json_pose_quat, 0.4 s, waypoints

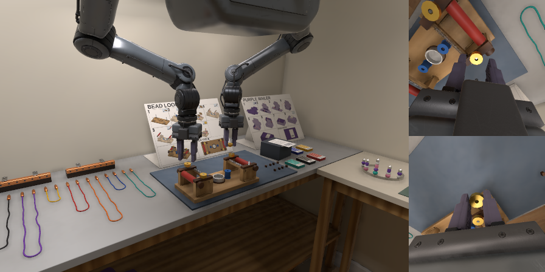R 336 -282 122, 0 0 -100, -43 -90 0, 24. L 282 -35 126, 0 0 -100, 78 63 0, 38. Base. Camera -459 417 457, 78 -56 -28, -57 -82 2
{"right": {"position": [0.336, -0.282, 0.122], "rotation": [0.001, -0.975, 0.223, -0.001], "gripper": 0.024}, "left": {"position": [0.282, -0.035, 0.126], "rotation": [0.000, 0.431, 0.902, -0.002], "gripper": 0.038}, "base": [0.000, 0.000, 0.000]}

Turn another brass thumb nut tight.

{"right": {"position": [0.276, -0.268, 0.136], "rotation": [0.001, -0.998, 0.068, -0.001], "gripper": 0.019}, "left": {"position": [0.281, -0.035, 0.127], "rotation": [0.001, 0.256, 0.967, -0.002]}}
